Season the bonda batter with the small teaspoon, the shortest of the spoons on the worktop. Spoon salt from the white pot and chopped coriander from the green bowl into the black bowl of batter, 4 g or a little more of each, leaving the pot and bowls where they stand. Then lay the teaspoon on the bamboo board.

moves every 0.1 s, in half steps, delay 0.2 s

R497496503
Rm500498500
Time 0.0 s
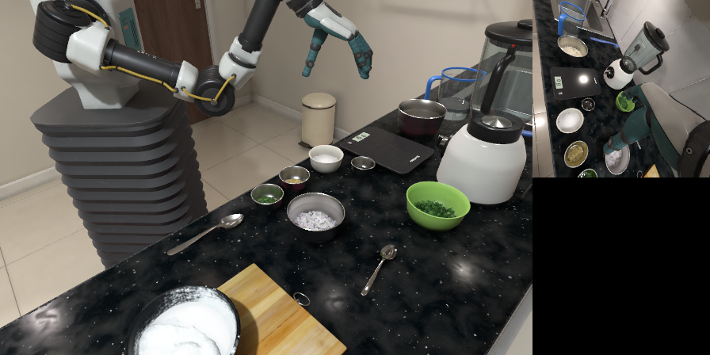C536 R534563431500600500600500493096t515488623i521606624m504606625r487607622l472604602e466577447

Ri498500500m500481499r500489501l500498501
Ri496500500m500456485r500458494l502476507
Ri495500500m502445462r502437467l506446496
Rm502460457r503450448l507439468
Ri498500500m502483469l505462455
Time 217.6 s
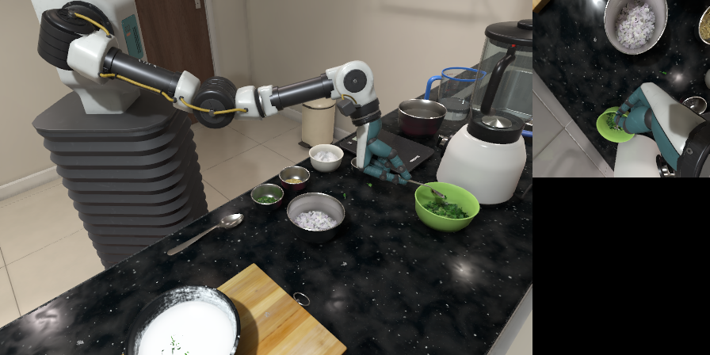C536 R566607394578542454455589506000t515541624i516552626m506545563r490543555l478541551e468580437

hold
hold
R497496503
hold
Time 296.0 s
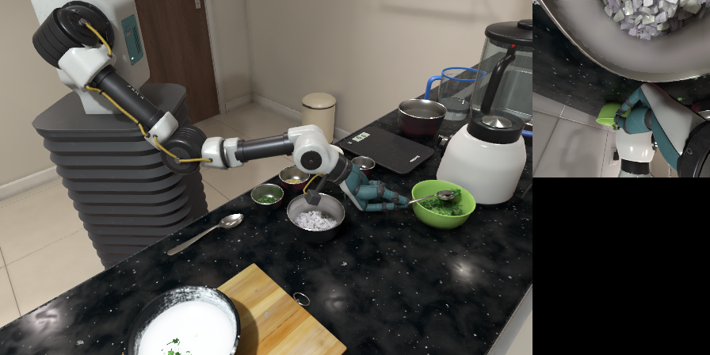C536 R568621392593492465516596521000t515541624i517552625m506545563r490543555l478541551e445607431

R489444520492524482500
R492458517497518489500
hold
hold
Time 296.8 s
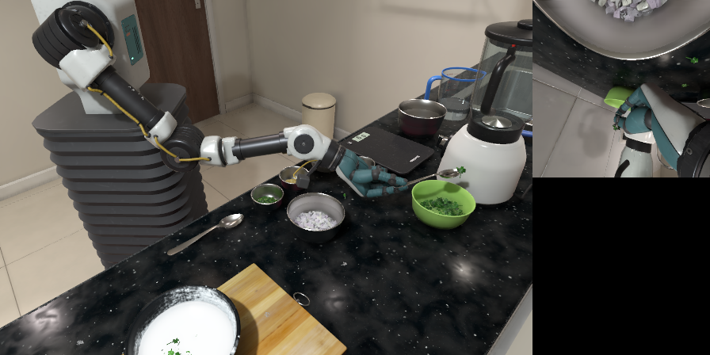C536 R566612394586478455530595511000t515541624i517552625m506545563r490543555l478541551e444609437

hold
hold
hold
hold
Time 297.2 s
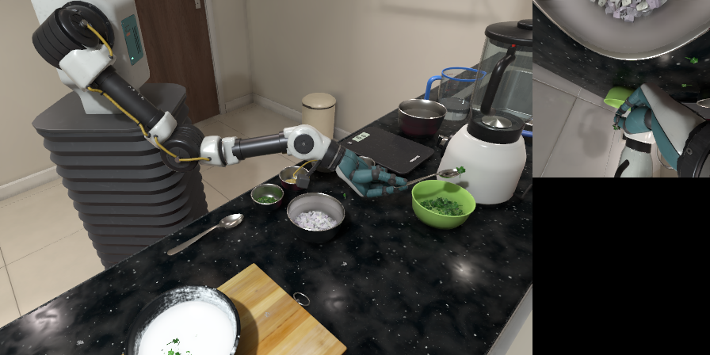C536 R566612395586478455530595511000t515541624i517552625m506545563r490543555l478541551e443609437

R473488494500510500500
R447480486500522500500
R423474480500532500500
R408468475500538500500
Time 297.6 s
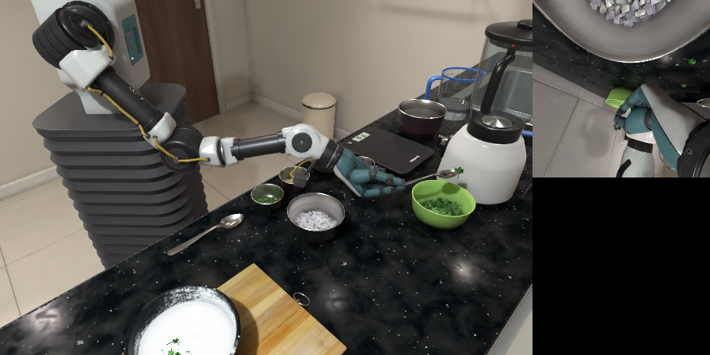C536 R561611393583478449531595509000t515541624i517552625m506545563r490543555l478541551e441611437

R395466469501544501500
R388466465503548500500
R384472461501552499500
R384478455500554500500
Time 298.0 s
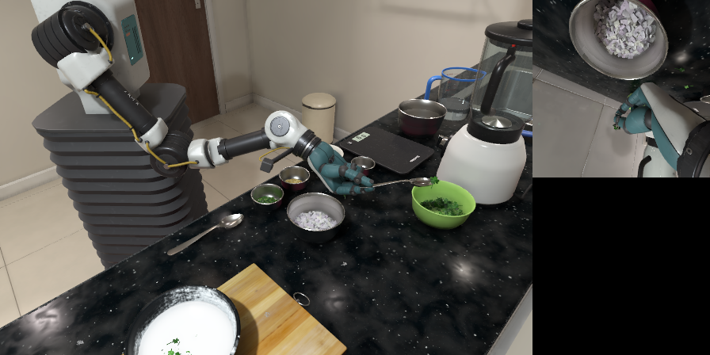C536 R541605386566480428531595501000t515541624i517552625m506545563r490543555l478541551e433616440

R385486451500556500500
R388490448499556499500
R389496446499558499500
R389496443499558499500
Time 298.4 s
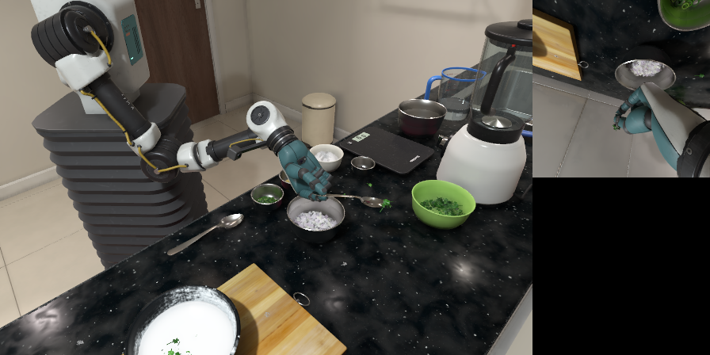C536 R517603375536480409530595490000t515541624i517552625m506545563r490543555l478541551e427619438

R389502441500558500500
R391506435500558500500
R397512429500558500500
R401516425499556499500
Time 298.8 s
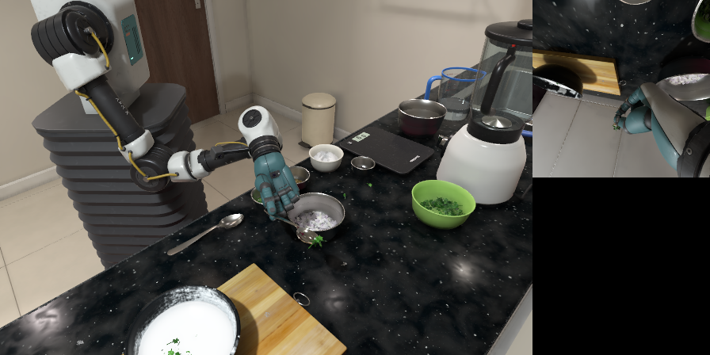C536 R494604362498480402524595480000t515541624i517552625m506545563r490543555l478541551e423619428

R404520422500556494500
R409518424501552487500
R436512443504540463500
R465506465503526440500
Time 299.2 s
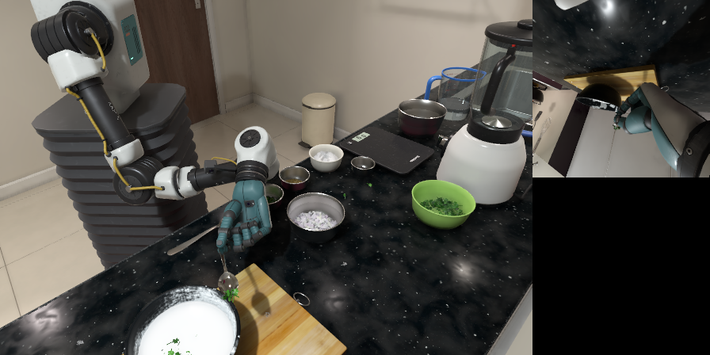C536 R474608347462481410519594472000t515541624i517552625m506545563r490543555l478541551e419616411

R492500485501512425500
R506498497498504419500
R511494502498500417500
R509494503500500418500
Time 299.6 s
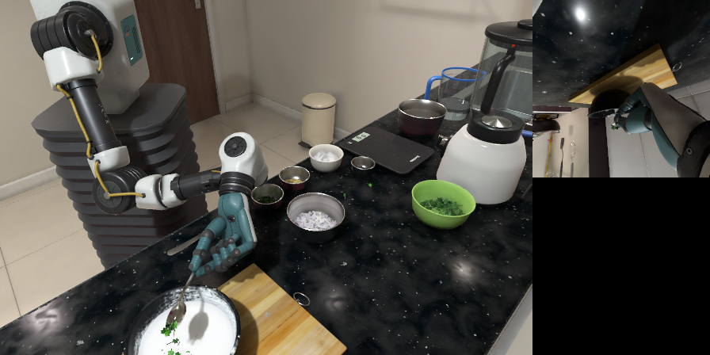C536 R469610342448504415556577469000t515541624i517552625m506545563r490543555l478541551e412614402

R506492503500500418500
R503490503497500418500
R501488501497500418500
R501488501498500419500
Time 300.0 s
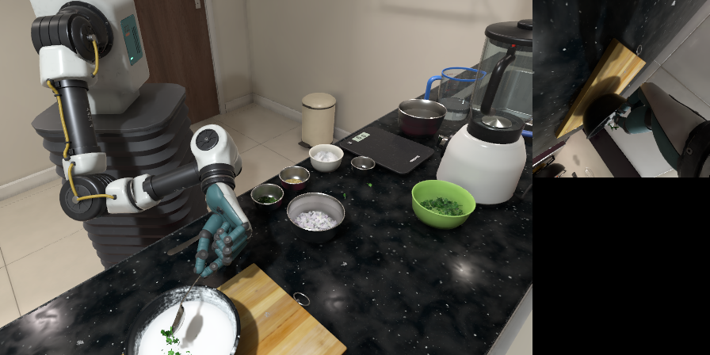C536 R471611342458532415589534469000t515541624i517552625m506545563r490543555l478541551e398611393

R500490503498500422500
R500492503499500428500
R502494504498498452500
hold
